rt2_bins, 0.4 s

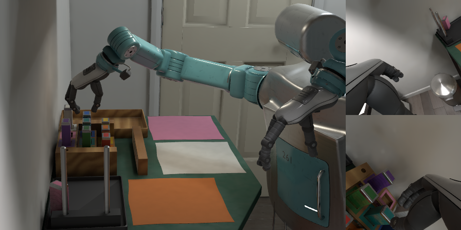R 589 -437 955, -8 -22 -97, 95 -33 0, 31, tips 15 24 124, 21 70 125, 4 70 125. L 418 221 1043, 0 0 -100, -100 0 0, 96, tips 15 12 123, 21 -106 124, 4 -106 125. Base. Camera 1034 893 1416, -45 -83 -32, -88 47 4

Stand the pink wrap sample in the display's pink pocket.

0 128 128 137 128 128 128 175 128 128 128 128 128 128 128 128 128 128 128 128 128 128 128 0 128 128 128 128 128 128 128 128 128 128 128 128
